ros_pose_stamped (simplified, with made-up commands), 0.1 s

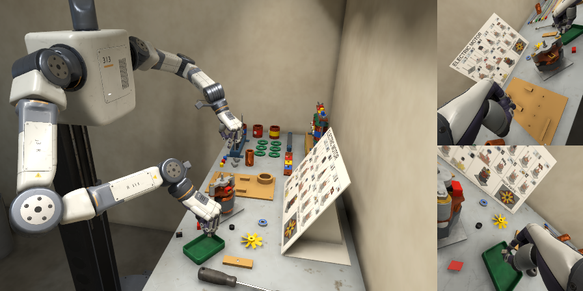R 466 -155 61, 3 0 -100, 100 1 3, 0, tips 15 37 124, 16 56 126, 7 45 63, -10 43 56, -22 42 51. L 441 250 167, -2 1 -100, -87 50 2, 0, tips 21 -44 81, 18 -47 124, 6 -44 75, -10 -40 66, -22 -39 59. Base. Camera 668 -846 644, -22 89 -39, 97 24 -1
right_pose: {position: {x: 0.4663, y: -0.1549, z: 0.0611}, orientation: {x: 0.705, y: 0.709, z: 0.012, w: 0.013}}
right_gripper: {position: 0.0000}
right_thumb: {thumb_x: 0.0151, thumb_y: 0.0371, thumb_z: 0.1243}
right_index: {index_x: 0.0160, index_y: 0.0556, index_z: 0.1261}
right_middle: {middle_x: 0.0066, middle_y: 0.0449, middle_z: 0.0629}
right_ring: {ring_x: -0.0103, ring_y: 0.0430, ring_z: 0.0561}
right_little: {little_x: -0.0219, little_y: 0.0419, little_z: 0.0511}
left_pose: {position: {x: 0.4409, y: 0.2501, z: 0.1671}, orientation: {x: 0.499, y: -0.866, z: -0.008, w: 0.007}}
left_gripper: {position: 0.0000}
left_thumb: {thumb_x: 0.0211, thumb_y: -0.0436, thumb_z: 0.0807}
left_index: {index_x: 0.0175, index_y: -0.0472, index_z: 0.1244}
left_middle: {middle_x: 0.0061, middle_y: -0.0438, middle_z: 0.0746}
left_ring: {ring_x: -0.0103, ring_y: -0.0405, ring_z: 0.0660}
left_little: {little_x: -0.0223, little_y: -0.0385, little_z: 0.0594}
base: {forward: 0.0000, left: 0.0000, turn_left: 0.000}

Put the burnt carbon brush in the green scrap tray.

right_pose: {position: {x: 0.4691, y: -0.1551, z: 0.0483}, orientation: {x: 0.705, y: 0.709, z: 0.011, w: 0.013}}
right_thumb: {thumb_x: 0.0191, thumb_y: 0.0628, thumb_z: 0.1128}
right_index: {index_x: 0.0213, index_y: 0.0297, index_z: 0.1131}
right_middle: {middle_x: 0.0065, middle_y: 0.0448, middle_z: 0.0627}
right_ring: {ring_x: -0.0105, ring_y: 0.0433, ring_z: 0.0560}
right_little: {little_x: -0.0214, little_y: 0.0414, little_z: 0.0515}
left_thumb: {thumb_x: 0.0214, thumb_y: -0.0441, thumb_z: 0.0807}
left_index: {index_x: 0.0175, index_y: -0.0474, index_z: 0.1245}
left_middle: {middle_x: 0.0060, middle_y: -0.0436, middle_z: 0.0749}
left_ring: {ring_x: -0.0103, ring_y: -0.0405, ring_z: 0.0659}
left_little: {little_x: -0.0221, little_y: -0.0389, little_z: 0.0595}
